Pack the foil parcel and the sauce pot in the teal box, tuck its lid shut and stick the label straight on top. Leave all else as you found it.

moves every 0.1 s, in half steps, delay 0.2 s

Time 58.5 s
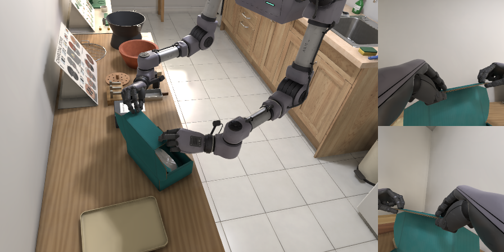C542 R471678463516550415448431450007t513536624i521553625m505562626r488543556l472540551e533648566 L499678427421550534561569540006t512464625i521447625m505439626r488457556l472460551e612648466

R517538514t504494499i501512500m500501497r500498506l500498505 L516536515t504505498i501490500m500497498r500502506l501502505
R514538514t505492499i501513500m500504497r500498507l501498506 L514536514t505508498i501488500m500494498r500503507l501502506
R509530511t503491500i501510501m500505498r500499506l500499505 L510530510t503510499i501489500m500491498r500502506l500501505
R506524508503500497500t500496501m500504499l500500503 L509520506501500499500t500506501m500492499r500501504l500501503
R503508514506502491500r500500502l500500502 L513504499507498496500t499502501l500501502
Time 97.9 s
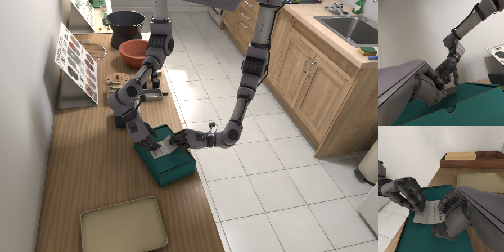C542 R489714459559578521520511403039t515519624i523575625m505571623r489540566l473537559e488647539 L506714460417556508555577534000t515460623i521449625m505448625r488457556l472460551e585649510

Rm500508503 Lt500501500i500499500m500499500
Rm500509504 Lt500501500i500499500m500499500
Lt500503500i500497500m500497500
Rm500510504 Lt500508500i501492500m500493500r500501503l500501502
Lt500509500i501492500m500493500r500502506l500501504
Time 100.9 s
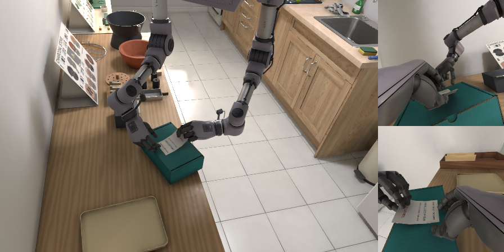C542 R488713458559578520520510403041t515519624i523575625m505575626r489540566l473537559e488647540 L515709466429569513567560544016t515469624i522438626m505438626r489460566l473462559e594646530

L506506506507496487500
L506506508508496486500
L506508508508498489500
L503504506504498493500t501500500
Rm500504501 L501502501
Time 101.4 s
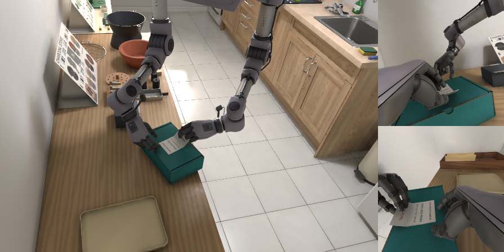C542 R488713458559578520520510403041t515519624i523575625m505575626r489540566l473537559e488647540 L517711467435575516571551550017t514470625i522438626m505438626r489460566l473462559e592646533

Lt501499500
hold
hold
Rm500503502
L500500503t500500499
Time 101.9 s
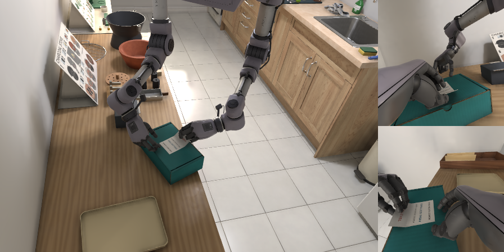C542 R488713458559578520520510403041t515519624i523575625m505576625r489540566l473537559e488647540 L517711468438576516572547551016t515470625i522438626m505438626r489460566l473462559e591646534

L499500504
hold
Rm500502502
hold
hold
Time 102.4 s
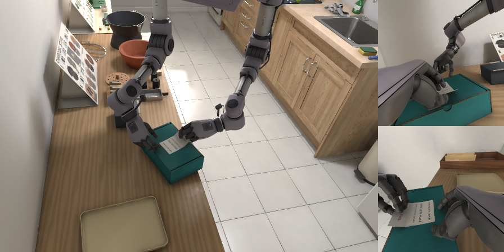C542 R488713458559578520520510403041t515519624i523575625m505575625r489540566l473537559e488647540 L517711468438576516572547551016t515469624i522438626m505438626r489460566l473462559e591646535

Rm500502502 Lt500501501i500504500m500504500
Li499506500m500505500
Li499506500m500506500
Rm500502502 Li499506500m500506500
Li499506500m500506500
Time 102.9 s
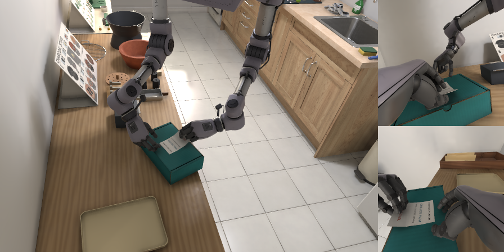C542 R488713458559578520520510403041t515519624i523575625m505575625r489540566l473537559e488647539 L517711468438576516572547551012t515471625i521444626m505443626r489460566l473462559e591646535

Lt501495499i500503499m500502499
Lt501489498i500505498m500503498r500500499l500500499
Lt500495500i500502499m500502500r500500501l500501500
Lt500500501i500499500m500499500
Lt501495499i500504499m500501499r500500499
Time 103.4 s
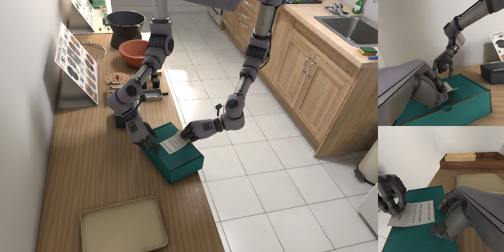C542 R488713458559578520520510403041t515519624i523575625m505575626r489540566l473537559e488647539 L517711468438576516572547551000t515466624i520452625m505448625r489460566l473462559e591646535

Lt502489496i500505498m500504498r500500497l500500498
Lt502485494i499506497m500506497
Lt502487495i499508497m500504498r500500497l500500497
Rm500502501 Lt502487496m500505498r500500497
Lr500500497l500500498
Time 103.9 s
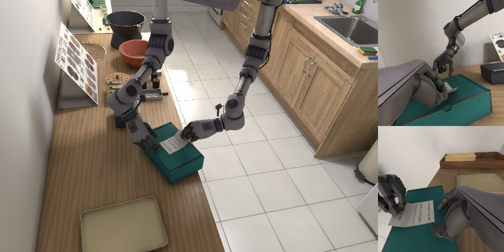C542 R488713458559578520520510403041t515519624i523575625m505575626r489540566l473537559e488647539 L517711468438576516572548551000t515464624i520453624m505450624r489460564l473463558e591646535

Lr500500497l500500498
Lr500499497l500500498
Lt501490496i499507497m500503498l500499498
Rm500501501 L501498501t501492498i500505498r500499498l500499498
L499484499493500510500r500499498l500499498
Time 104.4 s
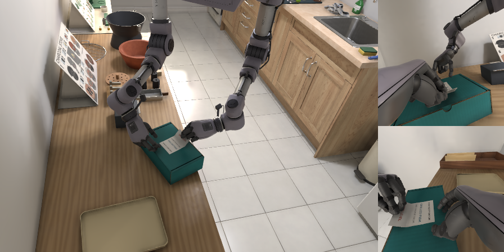C542 R488713458559578520520510403041t515519624i523575625m505575625r489540566l473537559e488647539 L517711468438576516572548551000t515464624i520453624m505450624r488459558l473463554e591646535

L493470496486500520500m500502499
L490462493483500526500t501491497i500506498m500502499r500499499l500499499
L486458492482500527500t501490496i499507497m500503499r500499499
L489458492482500527500t502488496i499508497l500499499
R497508511 L489458492483500526500m500504498l500499499
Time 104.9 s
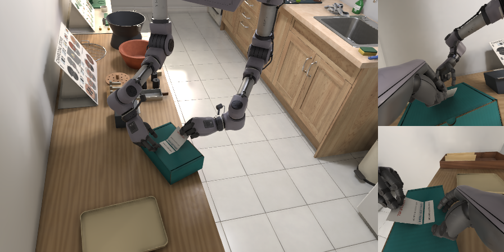C542 R488713458559578520520510403041t515519624i523575625m505575625r489540566l473537559e488647539 L515703466426567508563564545000t515464624i520454624m505451624r488458556l473461552e595646533

R494496511507494501500m500500502 L489460492486500523500t502487496l500499499
R492484517509486503500 L487460493489500517500t502489497i500506498m500502499
R483472540 L486466492493500510500t502491497i500505498
R478468565504496501500m500499499 L482472487t502492497m500501499
R484480588 L476480487
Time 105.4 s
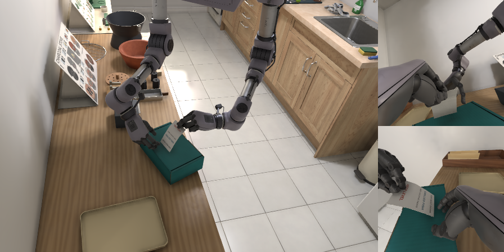C542 R487711461557578526526513404041t515519624i523575625m505575627r489540566l473537559e487647539 L512693464416555501551578537000t515464624i520453624m505451624r488457556l472460551e597646531

R493488583 L477486486
R500494554m500500499 L487494490
R500498523 L496498496
hold
hold
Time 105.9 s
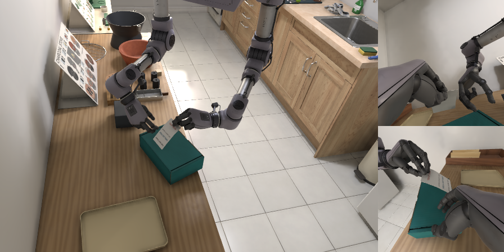C542 R484707478556578527526515405040t515519624i523575625m505574625r489540566l473537559e488649556 L507689461416554501550578536000t515464624i520454624m505451624r488457556l472460551e593646530

hold
hold
hold
L501502499
hold
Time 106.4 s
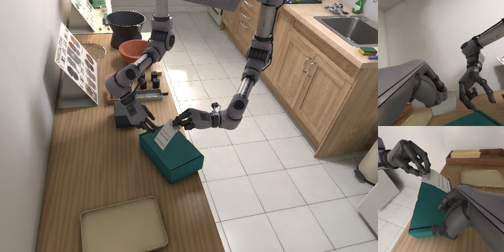C542 R484707478556578528526515405040t515519624i523575625m505574625r489540566l473537559e488649556 L507689461416554501550578536000t515464624i520454624m505451624r488457556l472460551e593646530

hold
hold
L501508501503498503500
L503516503507494504500
L504526504511492508500
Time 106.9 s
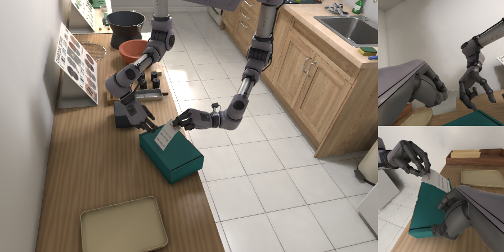C542 R484707478556578528526515405040t515519624i523575625m505574625r489540566l473537559e488649556 L507690461415553501550579537000t515464624i520454624m505451624r488457556l472460551e593646530

L504532504513490510500
L503530503
L503526503504498501500
L501524501
R501500499 L504526501501500499500
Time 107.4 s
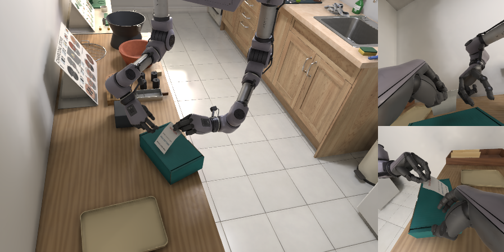C542 R484707478556578528526515405040t515519624i523575625m505574625r489540566l473537559e488649556 L508697462412548500543578546000t515464624i520454624m505451624r488457556l472460551e593647528

R508504489499496499500 L509528506503500497500
R515506476499494499500 L513532510504500493500
R524508462497490500500 L514532511507502490500
R531510455497488500500 L513532510508502489500
R534512452497488500500 L514532508513502484500
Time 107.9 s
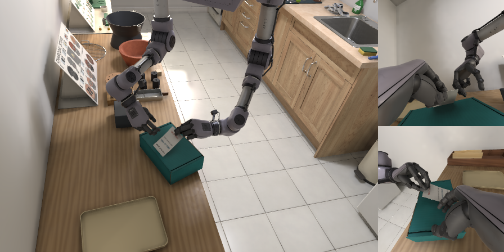C542 R487708475556578529529514405040t515519624i523575625m505574625r489540566l473537559e489648553 L510703463414551501545575548000t515464624i520454624m505451624r488457556l472460551e593647526

R531516455497488500500 L513530507515502482500
R521520467 L510526507514502483500t502490497
R510524484499496501500 L507520504510502487500
R501522499 L504510504507502493500t502491497i500503499
R500518500500500500500 L503504503m500503499
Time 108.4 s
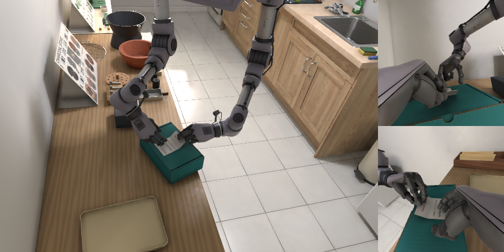C542 R493713465553578532538512408040t515519624i523575625m505574625r489540566l473537559e491646538 L513712465422562510556562555000t515464624i520454624m505450624r488457556l472460551e593647527

Lt503490497
R497510506m500503502 Lt503489496i500505498m500504498
Rm500504502 Lt503487496i500506498
R497508506m500505503 Lm500505498
Lt503487496
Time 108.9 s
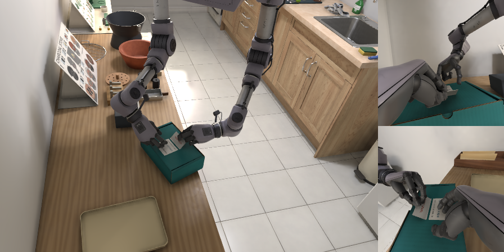C542 R494714464554578532538511408039t515519624i523575625m505571624r489540566l473537559e490646537 L514713465423563511557560555000t515464624i520453624m505450624r488457556l472460551e593647527

Rm500506503 L501500501
Rm500507503 Lm500505497
Rm500508503
hold
Rm500509503
Rm500510504
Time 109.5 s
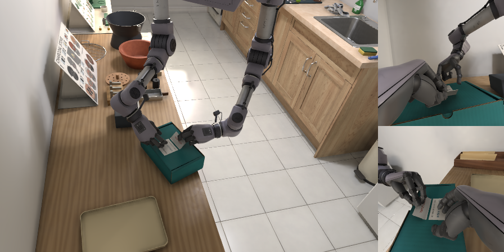C542 R494714464554578532538511408039t515519624i523575625m505572624r489540566l473537559e490646537 L514713465423563511557560555000t515464624i520454624m505450624r488457556l472460551e593647527

hold
Rm500511504
Lt503489496
Rm500512504 Lt501495499i500502499m500502499
Lt500501500i500499500m500499500
Rm500513504 Lt500501500i500498501
Lt500501500m500499500
Rm500514503 L500500500m500498500
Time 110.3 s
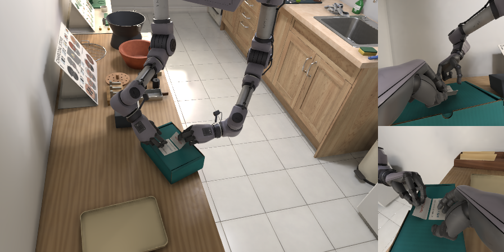C542 R494714464554578532538511408039t515519624i523575625m505572625r489540566l473537559e490646538 L514713466423563511557560555000t514466624i520454624m505450624r488457556l472460551e593647527

Lt501502500i500497501m500497500
Rm500515503 Lt501506499i501492501m500492500r500501502l500501502
Rm500515504 Lt501508500i501488502m500491501r500501505l500501504
Rm500515504 Lt501508500i501492499r500503506l500501504
Rm500516504 Li501489501r500502506l500501505
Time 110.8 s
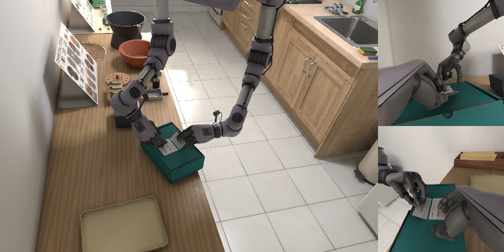C542 R494714464554578532538511408039t515519624i523575625m505573625r489540566l473537559e490646538 L513713465423563511557560555008t514469624i521450626m505444624r488458557l472461552e593647527

Lt502504500i501491499r500501505l500501504
L503500503t503502500i500495499m500499500l500501504
Rm500517504 L506498506501500499500i500499499r500500502
L509496508t503501501
L513494510503500497500t503501501
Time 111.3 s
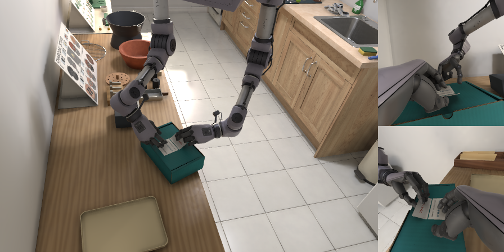C542 R494714464554578532539511408040t515519624i523575625m505573625r489540566l473537559e490646538 L513713465423563511557560555021t514475624i522438625m505438625r489460565l473462559e593647527

R501500501500500500500m500518503 L500502500500500500500t504501501
Lt502499500
Lt499497500
Lt498496500
Rm500507501 Lt499496500
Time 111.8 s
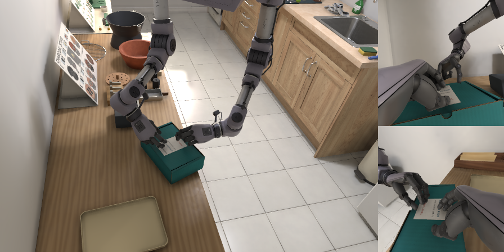C542 R493713464554578531539510408044t515519624i523575625m505581627r489540566l473537559e490646538 L513713465423563511557560556021t516474625i522438625m505438625r489460566l473462559e593647527

Rm500506501 Lt499496500
Rm500504501 L506496503497502497500
Rm500503501 L516488510493506493500
Rm500502501 L523482517490508490500
Rm500501501 L524478518491510489500
Rm500500501 L520482514493508490500
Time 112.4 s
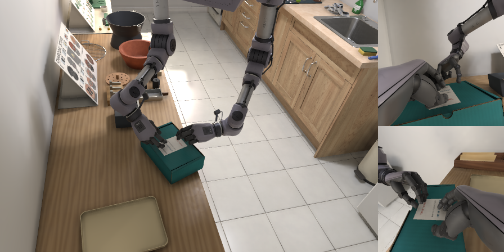C542 R494713464554578531539510408044t515519624i523575625m505581627r489540566l473537559e490646538 L515711467425566511561560552016t515469625i522438625m505438625r489460566l473462559e595646531

Rm500499500
Rm500498500
Rm500497500
Rm500496500
Rm500495500 Lt504498500i500496501m500499501
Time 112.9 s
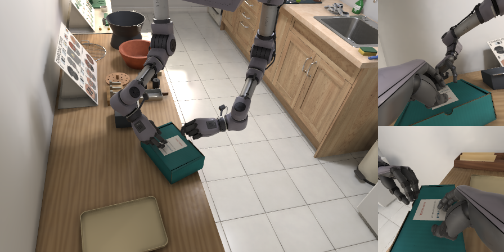C542 R494713464554578531539510408043t515519624i523575625m505579626r489540566l473537559e490646538 L519708469430570511566559547016t515469625i522438625m505438625r489460566l473462559e597645534

Lt528486496i502474501m500487505r500501507l500500501
Rm500496499 Lt546469484i505446492m500455504r500492533l501501514
Rm500497499 Lt544453468i507435479m500428489r497451553l496478540
Lt518447459i505451475m500434478r492407531l487435537
Lt496458466i503474480m500460478r492410499l483419510
